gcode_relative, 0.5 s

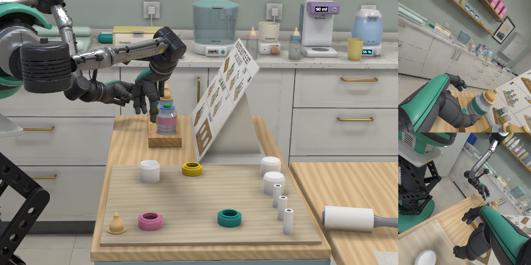R 308 -351 158, 1 1 -100, 17 99 1, 62, tips 15 8 124, 24 85 126, 6 85 125, -10 40 66, -22 39 60. L 504 -5 89, 80 -48 -36, -51 -86 -1, 66, tips 15 -6 124, 24 -87 126, 6 -87 125, -10 -40 66, -22 -39 60. Base. Camera -542 -1703 642, 57 76 -32, 80 -59 2

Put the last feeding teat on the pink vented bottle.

T1 G91 G1 X-79.9 Y-87.5 Z-19.9 A0.0 B0.0 C0.0 S62.1
T2 G91 G1 X0.0 Y0.0 Z0.0 A0.0 B0.0 C0.0 S66.4
